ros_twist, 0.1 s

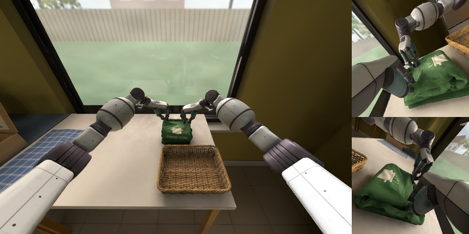R 899 -70 75, 4 20 -98, 20 96 20, 0, tips 20 44 154, 25 64 155, 6 64 155. L 913 72 94, 6 -26 -96, -24 94 -26, 0, tips 19 -49 153, 33 -64 155, 6 -58 152. Base. Head 0 35. Camera 232 0 583, 82 0 -57, 0 -100 0

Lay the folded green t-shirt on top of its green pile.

right_twist: {linear: {x: 0.019, y: -0.010, z: 0.031}, angular: {x: 0.00, y: 0.00, z: 0.00}}
right_gripper: {position: 0.001}
right_thumb: {thumb_x: 0.000, thumb_y: 0.000, thumb_z: 0.000}
right_index: {index_x: 0.000, index_y: 0.000, index_z: 0.000}
right_middle: {middle_x: 0.000, middle_y: 0.000, middle_z: 0.000}
left_twist: {linear: {x: 0.000, y: 0.000, z: 0.000}, angular: {x: 0.00, y: 0.00, z: 0.00}}
left_gripper: {position: 0.000}
left_thumb: {thumb_x: 0.000, thumb_y: 0.000, thumb_z: 0.000}
left_index: {index_x: 0.000, index_y: 0.000, index_z: 0.000}
left_middle: {middle_x: 0.000, middle_y: 0.000, middle_z: 0.000}
cmd_vel: {linear: {x: 0.000, y: 0.000}, angular: {z: 0.00}}
head: {pan: 0.00, tilt: 0.00}
